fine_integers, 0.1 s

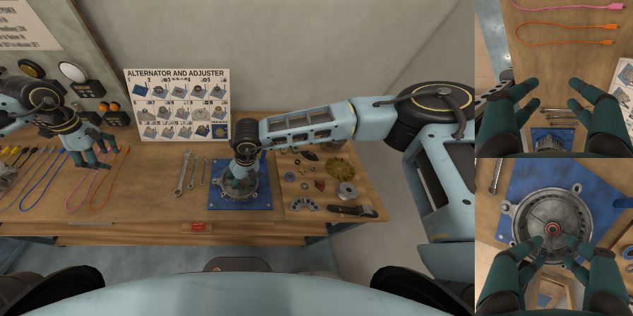R 391 -17 78, 3 2 -100, 47 -88 0, 30, tips 19 -23 131, 19 23 131, -19 23 131, -19 -23 131. L 425 417 158, 0 0 -100, 100 1 0, 44, tips 19 30 131, 19 -30 131, -19 -30 131, -19 30 131. Base. Head 0 54. Camera 126 2 579, 58 0 -81, 0 -100 0
39113,-1727,7778,-30398,-7573,-516,3002,1870,-2295,13120,1857,2327,13127,-1857,2302,13130,-1857,-2267,13094,42524,41678,15769,22106,22302,-14,4359,1899,2969,13145,1857,-3010,13101,-1857,-2989,13127,-1857,2979,13082,0,0,0,15,9498

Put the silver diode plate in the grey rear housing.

38099,-4925,8633,-30690,-6517,-70,2220,1870,-1795,13121,1857,1827,13127,-1857,1802,13130,-1857,-1767,13094,42508,41662,15781,22110,22304,-7,4355,1900,2972,13142,1857,-2990,13094,-1857,-3019,13119,-1857,2988,13075,-6,-7,-1,-1,9497
